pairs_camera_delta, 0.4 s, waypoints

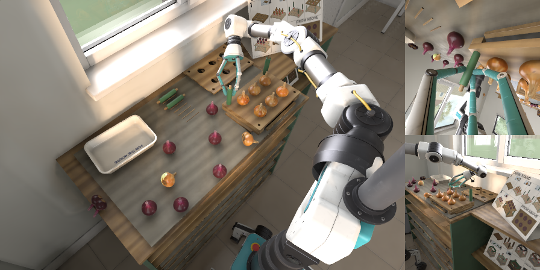R 127 -180 1154, -4 100 -2, 99 4 -10, 13, tips 0 -25 200, 6 4 200, -6 4 201. Base. Camera 969, -1 -56 -83

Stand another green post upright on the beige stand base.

position x=+0 y=+0 z=+0 rotation rx=+0.0 ry=+0.0 rz=+0.0 grip=+14 thumb thumb_x=+0 thumb_y=-18 thumb_z=+0 index index_x=+0 index_y=+1 index_z=+0 middle middle_x=-4 middle_y=+0 middle_z=-1 | base forward=+0 left=+0 turn_left=+0.0
